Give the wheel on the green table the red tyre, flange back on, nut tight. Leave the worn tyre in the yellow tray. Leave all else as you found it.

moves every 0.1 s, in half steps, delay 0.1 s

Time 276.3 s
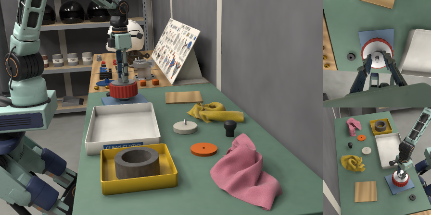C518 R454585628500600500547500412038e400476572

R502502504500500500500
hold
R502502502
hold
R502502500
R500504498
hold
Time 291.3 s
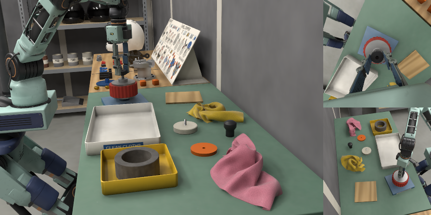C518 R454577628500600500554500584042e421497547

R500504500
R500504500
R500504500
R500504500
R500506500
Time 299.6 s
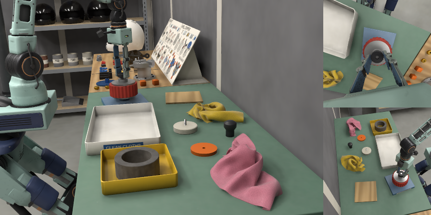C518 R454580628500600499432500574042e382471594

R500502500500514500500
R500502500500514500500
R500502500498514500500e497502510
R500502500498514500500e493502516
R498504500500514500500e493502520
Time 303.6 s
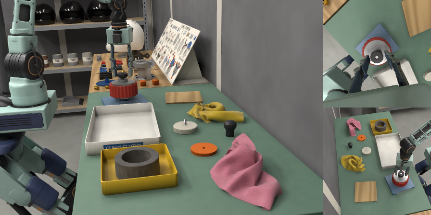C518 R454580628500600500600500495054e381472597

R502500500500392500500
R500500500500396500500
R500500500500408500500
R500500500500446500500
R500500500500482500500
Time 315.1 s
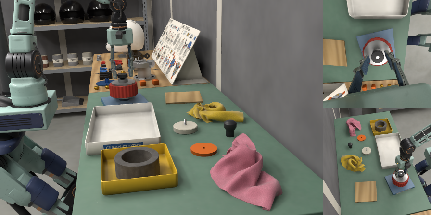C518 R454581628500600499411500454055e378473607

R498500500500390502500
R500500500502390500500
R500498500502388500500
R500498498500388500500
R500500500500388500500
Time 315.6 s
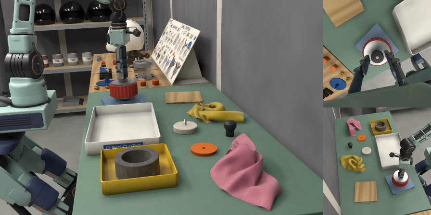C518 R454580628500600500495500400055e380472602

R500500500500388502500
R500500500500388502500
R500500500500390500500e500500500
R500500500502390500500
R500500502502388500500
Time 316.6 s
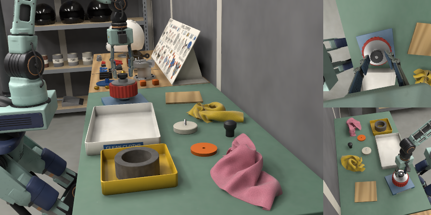C518 R454580628500600499589501545055e381472598

R500500500502410500500
R500500500500446500500
hold
R500500500500498500500
hold
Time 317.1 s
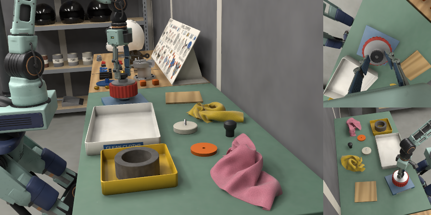C518 R454581628500600499554501584055e382472597

hold
R500500500500514500460
R500500500500532500460
R500500500500566500460
R500500500500596500500e497502510
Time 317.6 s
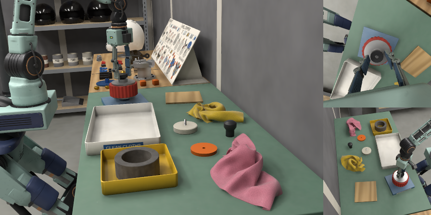C518 R454580628500600500568500574055e382472597

R500500500500608500500
R500500502498610500460
R502500502498610500460
R502500502500610500490
R502500502500612498490
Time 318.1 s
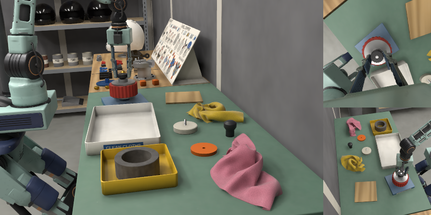C518 R454581628499600499598500482043e381472599

R502500502500612498490
R502500502500612500500e497502512
R504502502500610498500
R504502502498612498500
R504502502498612498500
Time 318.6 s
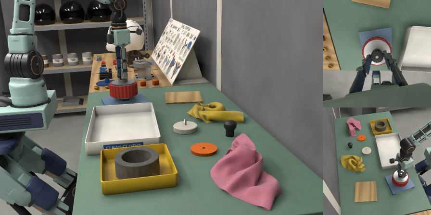C518 R453581628499600500533500406043e380472600

R504502502498610498500e493502514
R504502500498612498500
R504502500498610498500
R504502500498610500500
R504502500498612500500e492506531
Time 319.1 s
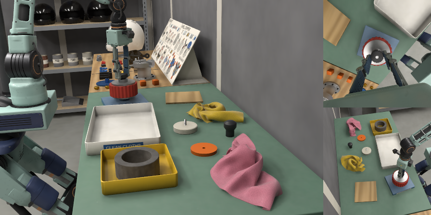C518 R453581628500600500435500424043e379472603

R502502500496612500500
R502502500496612500500
R502502500498612500500
R502502500498612500500e485516553
R502502498498612500500
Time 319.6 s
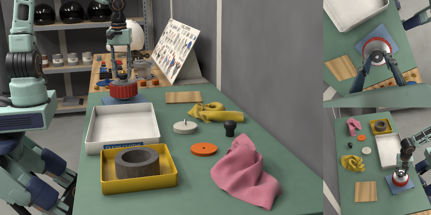C518 R454581628500600500402500518043e376474610

R502500498498612500500
R502500500500610500500
R502500500500604500500
R500500500498590500500e486544579
R500500500498554500500
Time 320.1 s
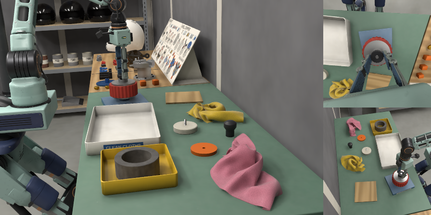C518 R454581628500600500462500593043e371480627

R500500500500520500500
hold
hold
R500500500500486500512
R500500500500466500500
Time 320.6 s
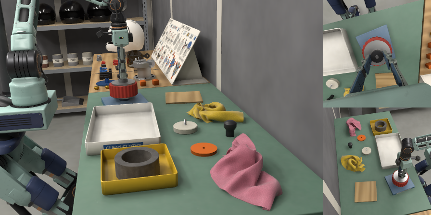C518 R454581628499600500477500597043e370484633

R500500500500434500500
R500500500500406500500
R500500500500392500500
R500500500500388500500
R500500500500388500500
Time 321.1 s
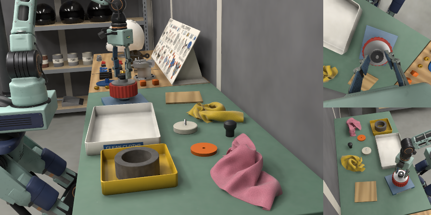C518 R454581628499600499416500554055e373478622

R500500500500388500500
R500500500502388500500
R500500500502390500500
R500500500500390500500
R500500500500390502500e507498484
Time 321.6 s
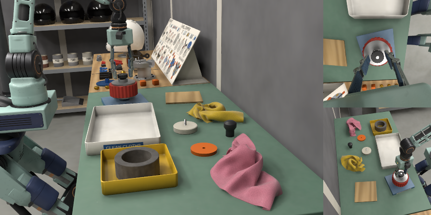C518 R454581628500600500411500454055e377473607

R500500500500390502500
R500500500500390500500
R500498500502390500500
R500500500502388502500
R500500500500388500500
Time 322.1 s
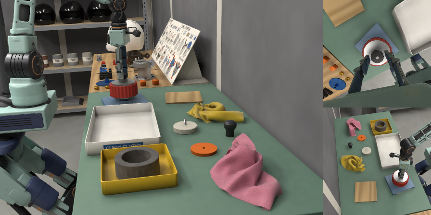C518 R454581628500600500495500400055e380472602

R500500500500390500500
R500500500500388500500e502498500
R502500500500388500500
R500500500500388500500
R500500498502388502500
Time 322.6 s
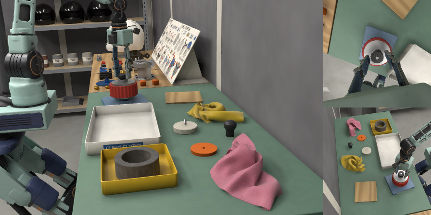C518 R454581628500600499584499446055e381472600

R500500500500390502500
R500500500500390500500
R500500500502388500500
R500500500502390500500
R500500500500396500500
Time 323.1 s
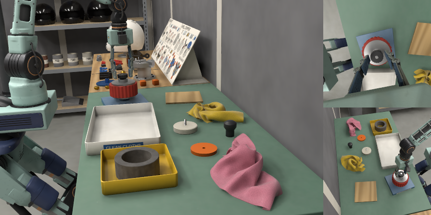C518 R454581628499600500589501545055e382472598

R500498500500410500500
R502498500500446500500
R502500500500480500500
hold
hold
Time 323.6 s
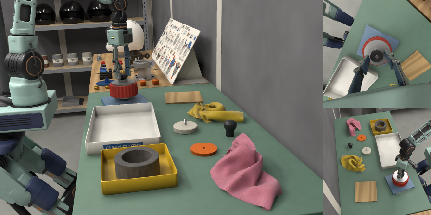C518 R454581628500600499554501584055e382472597

R500500500500514500460
R500500500500532500460
R500500500500566500460e494500508
R500500500500596500460
R500500502500610498490
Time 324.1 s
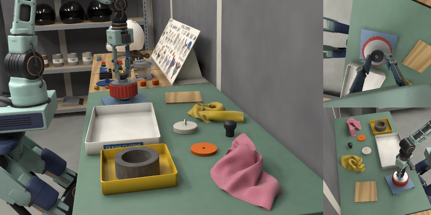C518 R454581628499600499580501560043e382472598

R500500502498612498490
R500500502498612500490
R502500502500612498500
R502500502500612498500
R502500502500614498500e495502510
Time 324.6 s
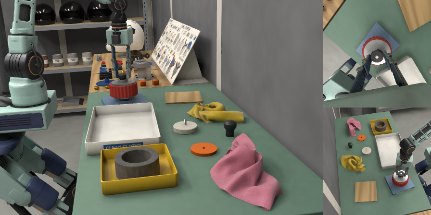C518 R454581628499600499592501462042e381472599

R504500502500612498500
R504500502498612498500
R504502502498610498500
R504502502498614498500
R504502502498614498500
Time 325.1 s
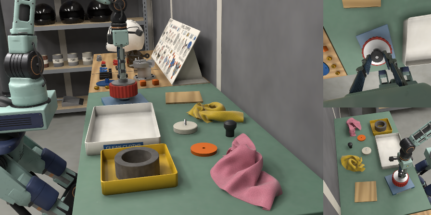C518 R453581628499600500513501401042e380472601

R504502500496612498500e493504520
R504502500496610500500
R504502500496612500500
R504502500496614500500e492506531
R504502498498606500500
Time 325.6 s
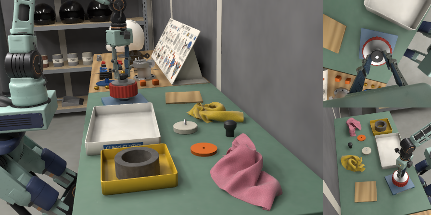C518 R453581628500600500421500439042e378473604

R504500498498568500500
R502500498498532500500
R502500498498530500500
R502500498498540500500e495506524
R502500498498528500500
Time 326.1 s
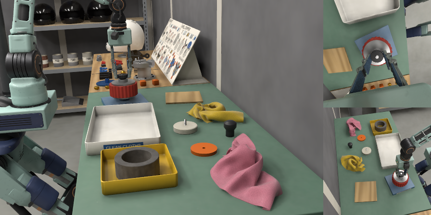C518 R454581629500600500401500488042e377473608

hold
hold
R502500498500524500500
R502500498500548500500
R502500498500558500500
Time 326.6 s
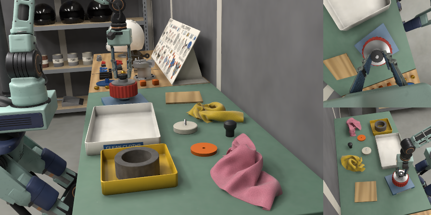C518 R454581629500600500400500508042e376474611

R502500498500560500500
R500500500500500500500
hold
hold
hold
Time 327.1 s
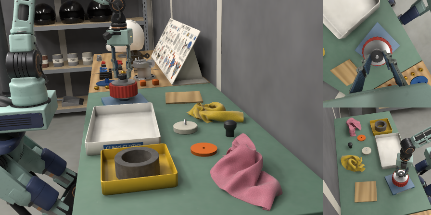C518 R454581629500600500403500525042e375475613

hold
R500500500500502500500
R500500500500522500500
R500500500500546500500
R500500500500560500500
R500500500500564500500
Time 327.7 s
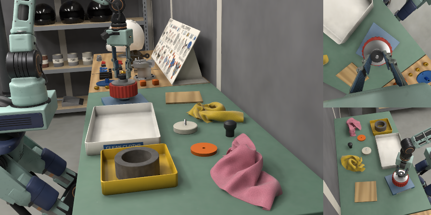C518 R454581629500600500410500543042e375475615

R500500500498564500500
R500500500500562500500
R500500502500562500500
R500500500500558500500
R500500502498534500500
